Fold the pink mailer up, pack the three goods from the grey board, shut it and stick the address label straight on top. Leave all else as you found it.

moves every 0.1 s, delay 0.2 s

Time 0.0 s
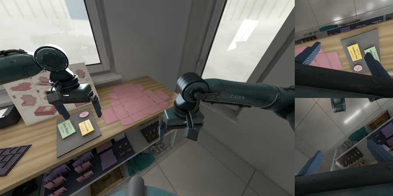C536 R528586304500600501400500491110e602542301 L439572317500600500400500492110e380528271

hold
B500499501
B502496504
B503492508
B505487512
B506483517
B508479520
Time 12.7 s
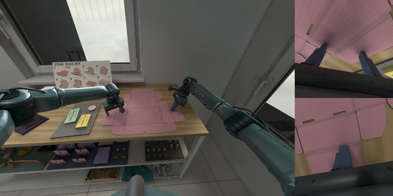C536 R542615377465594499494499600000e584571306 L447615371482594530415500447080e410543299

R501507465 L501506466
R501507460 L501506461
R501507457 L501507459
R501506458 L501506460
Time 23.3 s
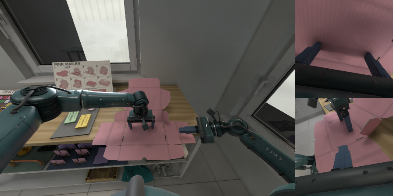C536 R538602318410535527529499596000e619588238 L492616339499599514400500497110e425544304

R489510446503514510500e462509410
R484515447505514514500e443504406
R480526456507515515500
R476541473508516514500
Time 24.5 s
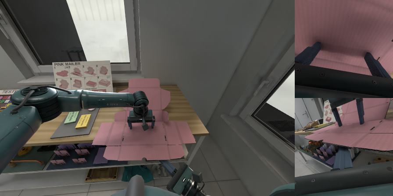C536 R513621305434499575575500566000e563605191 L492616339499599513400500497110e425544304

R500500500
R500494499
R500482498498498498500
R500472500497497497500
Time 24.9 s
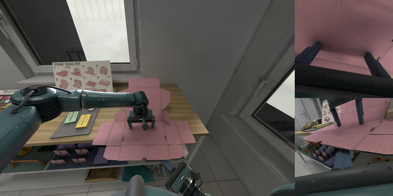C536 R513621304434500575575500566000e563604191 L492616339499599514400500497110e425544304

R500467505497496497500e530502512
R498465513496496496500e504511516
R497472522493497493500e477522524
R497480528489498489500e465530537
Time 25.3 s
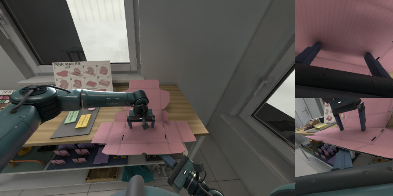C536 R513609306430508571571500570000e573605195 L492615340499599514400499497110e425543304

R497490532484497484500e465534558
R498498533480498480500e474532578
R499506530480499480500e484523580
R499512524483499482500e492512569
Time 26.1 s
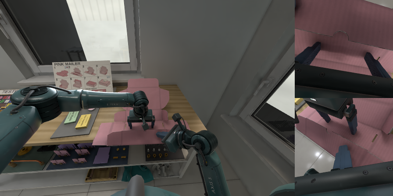C536 R512608324444565551567500574000e559621240 L492616340499599515400500496110e425544304

R501508502500500500500
R501501498505501505500
R500493490511502513500
R500487481517502519500
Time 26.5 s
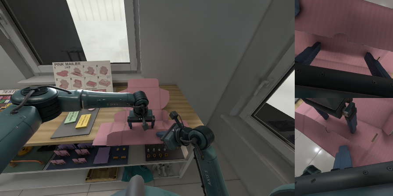C536 R513607324442561554568499574000e559621239 L492616340499599514400500496110e425544304

R499490472521502523500e505481411
R500497466522501523500e514469409
R507509460512495513500e542467437
R515518457500486499500e564471472
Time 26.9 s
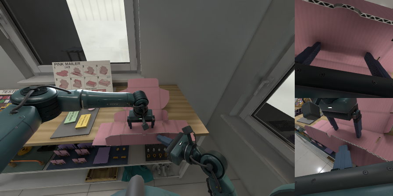C536 R512603313430527566569499573000e563614207 L492616340499599514400500496110e425544304

R525518471493476488500e575483517
R534515491491470482500
R542513504490467480500
R545511508490468480500
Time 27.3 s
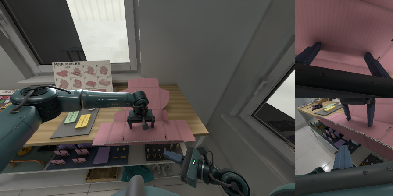C536 R522610301418539542545497589000e592606209 L492616340499599514400500496110e425544304

R533506511494480487500
R518501514498492494500
R507494521
R504487529
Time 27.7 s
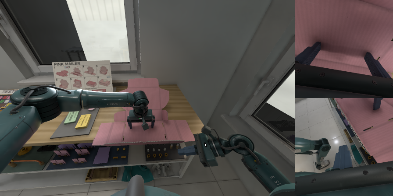C536 R535612305419557513515500599000e609600232 L492616340499599514400500496110e425544304

R498483532
R489482528e493503537
R478485520
R469489511
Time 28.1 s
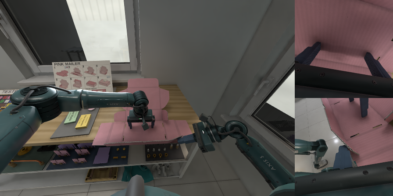C536 R534606317419558512515500599000e609600246 L492616340499599514400500496110e425544304

R465496501
R465501495
R471504491500500501500
R479506491
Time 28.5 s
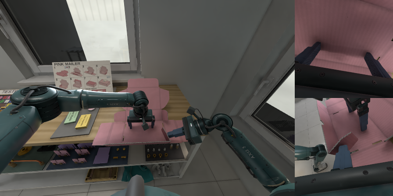C536 R521604319420558513515500599000e603603255 L492616340499599514400500496110e425544304

R496501499
R513494509
R531491512e512491500
R539493509e516489493
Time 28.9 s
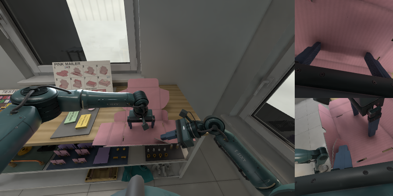C536 R520603319419557513515500599000e602604255 L492616340499599514400500496110e425544304

R529495505e512491493
R512498503
hold
hold
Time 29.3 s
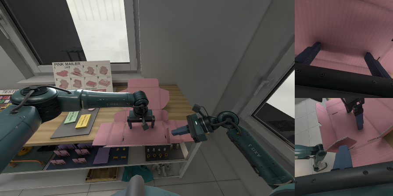C536 R530601321419557513515500599000e607601253 L492616340499599514400500496110e425544304

hold
hold
hold
R499501501
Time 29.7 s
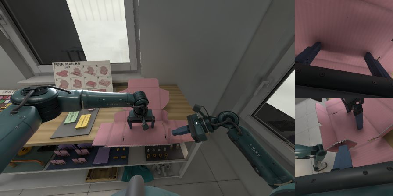C536 R530601321419557513515500599000e607601253 L492616340499599514400500496110e425544304

hold
hold
hold
R522503508502506507500
R544506513504512514500e502507458
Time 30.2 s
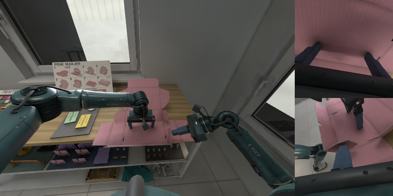C536 R529601321419557513515500599000e606601253 L492616340499599514400500496110e425544304

R555511506505516517500e494511441
R552514492506517518500e482513434
R548517477506517518500e471512428
R541521468506517517500e461510431
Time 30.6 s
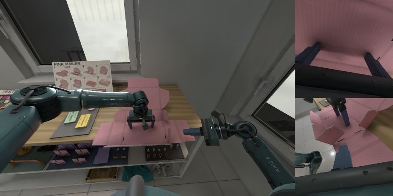C536 R552606321413533536538499593000e604604232 L492616340499599514400500496110e425544304

R528535477507517515500e451513448
R514547493508517513500
R495536517505511508500
R481514533
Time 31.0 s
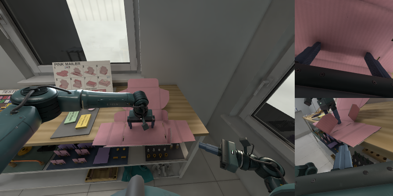C536 R562620314420510558559500581000e585610210 L492616340499599514400500496110e425544304

R484486529500501500500
R492469514
R493458508
R488455511
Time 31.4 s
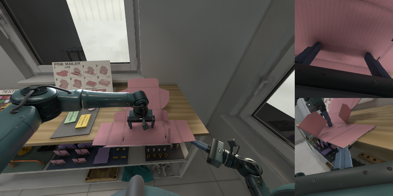C536 R556615323420509560560500580000e583613217 L492616340499599514400500496110e425544304

R478453511e509500514
R469454507
R457460502
R448468499
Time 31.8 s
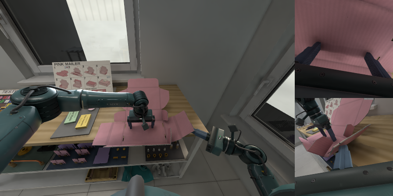C536 R548596327420510560560500580000e588612222 L492616340499599514400500496110e425544304

R448480497e487508512
R452489497
R465497498
R483500499
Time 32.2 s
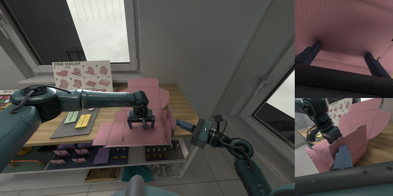C536 R525586326421509560560500580000e584615227 L492616340499599514400500496110e425544304

R516501501
R545501503
R559506504e523488491
R556508504e514492492
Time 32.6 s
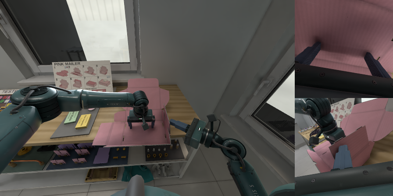C536 R532586326421509560560500580000e587614226 L492616340499599514400500496110e425544304

R536506503e507495496
R514503501e503498499
R502501501e501500500
hold
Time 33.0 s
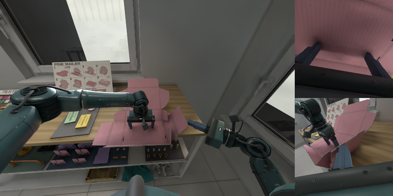C536 R547588327420509560560500580000e591611224 L492616340499599514400500496110e425544304

R502500501499500499540 L500507498
R509493502493501492540 L500497498
R514485503487503483540 L499483497499498499460
R500482505483504479540 L497463495495487495460
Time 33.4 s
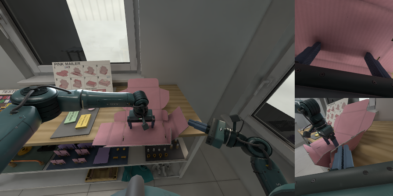C536 R548587327421515560560501580011e595609225 L492615339499599513400500497110e425543303

R480485506483504479540 L496451491491475490460
R472490506485503482540e537459560 L494457489490473490460
R475493505487503485540e524462560 L493465488490476491460
R477496504487503487540e504476560 L492471487491478492460
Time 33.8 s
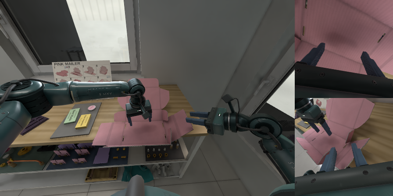C536 R542581330436553555565500576052e615593245 L490597335508600503407509465077e419537301

R474498504487503487540e482492565 L487480481491478492460
R469499504487502487540e469496568 L481488474490476491460
R464503504487501486536e460494567 L475494468489474490460
R458507503487501485500e454488565 L471495461489471489460
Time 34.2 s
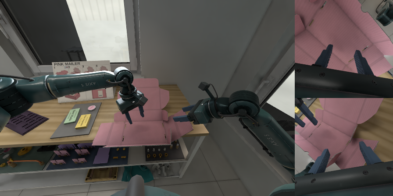C536 R531580331450574545568501573088e611587272 L484589326521598494426513434041e407536297

R454511502486501485500e456477559 L467497457488469489464
R452514501486501484500e457467553 L466497455487468488500
R455518502486501485500e459464544 L467500457487468487500
R461526501488501487500e466471531 L470508461488469485500
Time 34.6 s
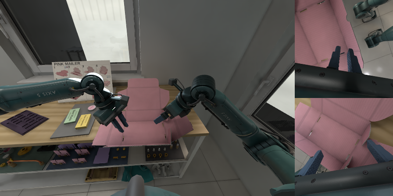C536 R512585333470591530570500571110e592578297 L470588308541591493465508407005e385539279

R471535501491500491500e474487517 L474520468490471481500
R483543501495500496500 L481533477495475476500
R492547500 L487544488499478474500
R497547500 L493551501502481476500
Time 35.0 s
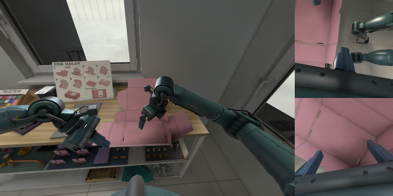C536 R501601333481596519571500571110e580572306 L461597296567574504505501400000e368546249

R499542500 L495548509503485482500
R499532500 L497529507502492491500
R499520500 L499509503
R499510500
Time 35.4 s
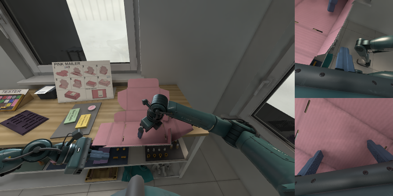C536 R500615334481596520571500571110e581579302 L460612298580557519523500403000e366552239

hold
hold
hold
hold
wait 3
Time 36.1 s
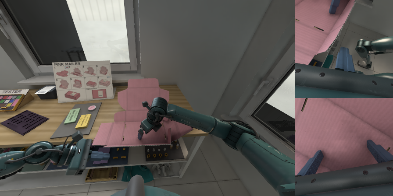C536 R500615334481596520571499571110e581580302 L460612299580557519523500403000e366553240

hold
Le501504499
Le501508496
L499501501e501509495
Le501510494
Le501509495
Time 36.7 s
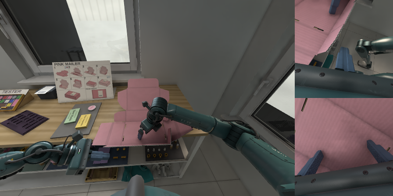C536 R500615334481596520571499571110e581580302 L460612299580557519523500403000e366555238

Le501509495
Le502511495
Le502513493
Le503513494
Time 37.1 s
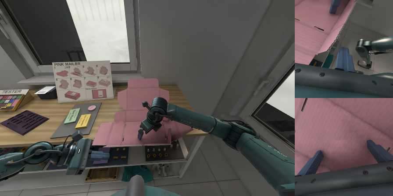C536 R500615334481596520571499571110e581579302 L459612299580557519523500403000e366559236

Le503513494
Le503513493
Le505516493
L501501500e506519492
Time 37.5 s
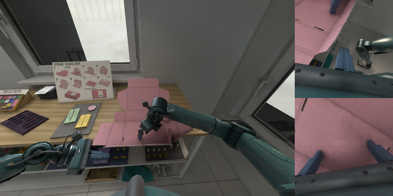C536 R500615334481596520571499571110e581579302 L460612299580557519523500403000e368564233

Le507521491
Le509523490
Le512526490
Le515530489
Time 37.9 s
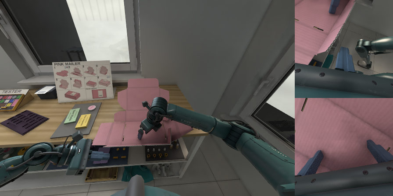C536 R500615334481596520571499571110e581579302 L460612299580557519523500403000e370573229

Le517532489
Le521534489
Le525535490
Le529535492
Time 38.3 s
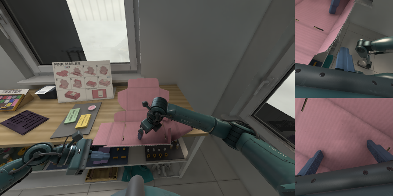C536 R500615334481596520571499571110e581579302 L460612299580557519523501403000e377586224

L500501500499500500500e532536493
Le535535495
Le528525498
L501501501
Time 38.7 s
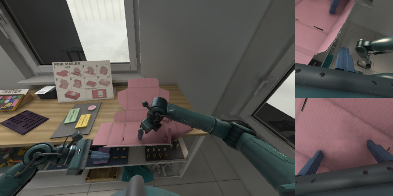C536 R500615334481596520571499571110e581579302 L459612299580557519523500403000e390601220

hold
hold
hold
L499502510
L497502520
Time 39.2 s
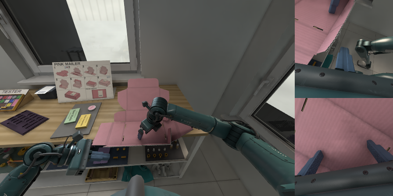C536 R500615334481596520571499571110e581579302 L460612299580557519523500403000e394604220

L495494528500501500500
L495486531
L500481531
L509481528e508501536
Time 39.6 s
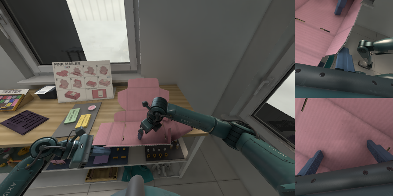C536 R500615334481596520571499571110e581579302 L458611307580557518522500402000e394604231

L521485522
L530490514
L535497504
L535502497
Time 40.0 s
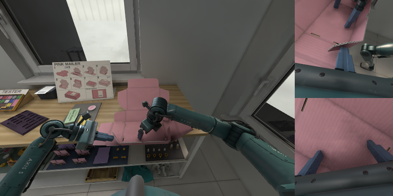C536 R500615334481596520571499571110e581579302 L464604317580558518522500402000e398605245

L529506493
L520506494
L502500501
L484493508
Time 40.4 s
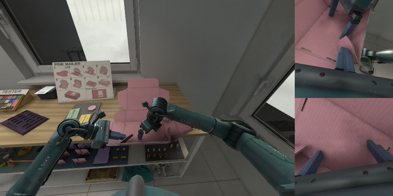C536 R500615334481596520571499571110e581579302 L477605316580557518522500402000e403608246

L467491509e487492500
L457493507e484490495
L450497515500502498500e484488500
L448501527500504497500e488487512
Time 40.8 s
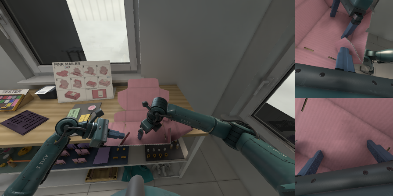C536 R500615334481596520571499571110e581579302 L469602318580557518522500402000e398605246

L454505539500506496500e496487527
L463507547500506496500e504486539
L477509553500506496500e512485548
L487511556501505496500e518481554
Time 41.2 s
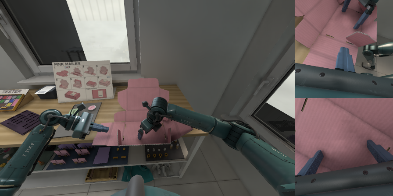C536 R500615334481596520571499571110e581579302 L447603333584553512515500401000e396599256

L495512551501505497500e521479550
L499512544500504498500
L502513540500503499500
L519519530500502499500
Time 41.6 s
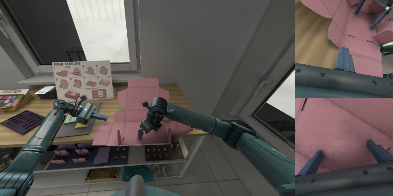C536 R500615334481596520571499571110e581579302 L443607354588547506507500400000e404590277

L538525519
L536521506
L519509494
L507497483
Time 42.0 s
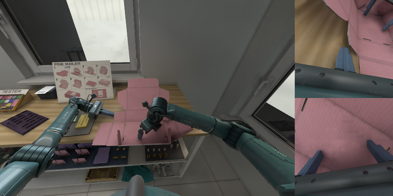C536 R500615334481596520571499571110e581579302 L453614362589546504505500400000e413587285

L502486475
L505478473
L510477477e493513481
L521480485
